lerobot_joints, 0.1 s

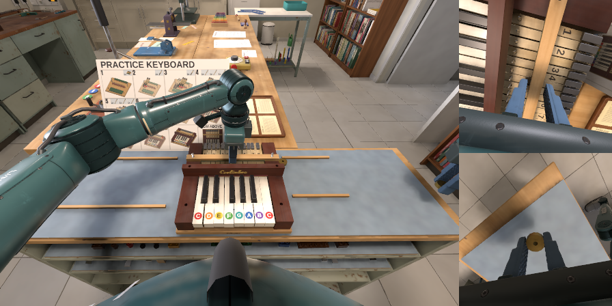R joints 104 83 -112 87 92 -82 -63, 404 -537 87, 0 0 -100, -92 40 0, 25. L joints 77 6 -77 70 74 -97 -28, 510 -8 84, 0 3 -100, 100 1 0, 27. Torso joints 356. Base. Head 0 45. Camera 111 0 487, 71 0 -70, 0 -100 0
{"right_j1.pos": 103.9, "right_j2.pos": 83.1, "right_j3.pos": -112.0, "right_j4.pos": 87.2, "right_j5.pos": 91.8, "right_j6.pos": -81.7, "right_j7.pos": -63.0, "right_grip.pos": 23, "left_j1.pos": 77.1, "left_j2.pos": 6.0, "left_j3.pos": -77.4, "left_j4.pos": 70.3, "left_j5.pos": 73.5, "left_j6.pos": -97.3, "left_j7.pos": -27.6, "left_grip.pos": 24, "t1.pos": 356.2, "forward.pos": 0.0, "left.pos": 0.0, "turn_left.pos": 0.0, "pan.pos": 0.1, "tilt.pos": 44.7}

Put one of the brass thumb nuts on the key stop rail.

{"right_j1.pos": 105.9, "right_j2.pos": 81.3, "right_j3.pos": -108.6, "right_j4.pos": 93.4, "right_j5.pos": 92.1, "right_j6.pos": -87.2, "right_j7.pos": -54.9, "right_grip.pos": 0, "left_j1.pos": 77.9, "left_j2.pos": 5.8, "left_j3.pos": -76.8, "left_j4.pos": 70.3, "left_j5.pos": 74.0, "left_j6.pos": -98.2, "left_j7.pos": -27.4, "left_grip.pos": 24, "t1.pos": 356.2, "forward.pos": 0.0, "left.pos": -0.1, "turn_left.pos": 0.0, "pan.pos": 0.1, "tilt.pos": 44.7}
